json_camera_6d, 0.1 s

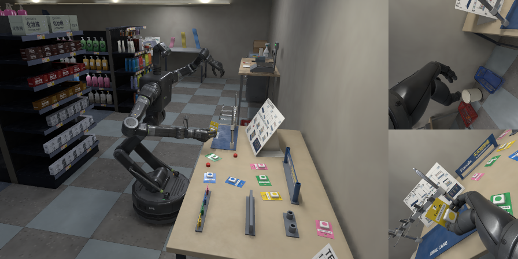R 114 13 1741, 66 -14 74, 74 32 -60, 35, tips 15 22 124, 23 72 126, 6 72 125, -10 43 56, -22 42 51. L 208 -465 2261, 22 64 74, -89 -19 42, 32, tips 15 -23 124, 24 -70 125, 6 -71 125, -10 -40 66, -21 -39 59. Base. Camera 827, 1 -92 -40
{"right": {"position": [0.114, 0.013, 1.741], "rotation": [0.155, -0.938, -0.310, 0.738, 0.319, -0.595], "gripper": 0.035, "thumb": [0.015, 0.022, 0.124], "index": [0.023, 0.072, 0.126], "middle": [0.006, 0.072, 0.125], "ring": [-0.010, 0.043, 0.056], "little": [-0.022, 0.042, 0.051]}, "left": {"position": [0.208, -0.465, 2.261], "rotation": [-0.409, 0.749, -0.522, -0.887, -0.190, 0.421], "gripper": 0.032, "thumb": [0.015, -0.023, 0.124], "index": [0.024, -0.070, 0.125], "middle": [0.006, -0.071, 0.125], "ring": [-0.010, -0.040, 0.066], "little": [-0.021, -0.039, 0.059]}, "base": [0.000, 0.000, 0.000]}

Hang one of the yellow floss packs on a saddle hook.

{"right": {"position": [0.101, -0.003, 1.776], "rotation": [0.133, -0.887, -0.441, 0.632, 0.419, -0.652], "gripper": 0.021, "thumb": [0.016, 0.033, 0.122], "index": [0.023, 0.066, 0.124], "middle": [0.006, 0.067, 0.124], "ring": [-0.010, 0.043, 0.055], "little": [-0.021, 0.042, 0.051]}, "left": {"position": [0.208, -0.465, 2.261], "rotation": [-0.409, 0.748, -0.522, -0.887, -0.191, 0.422], "gripper": 0.032, "thumb": [0.015, -0.023, 0.124], "index": [0.024, -0.070, 0.125], "middle": [0.006, -0.071, 0.125], "ring": [-0.010, -0.041, 0.066], "little": [-0.021, -0.039, 0.059]}, "base": [0.000, 0.000, 0.000]}
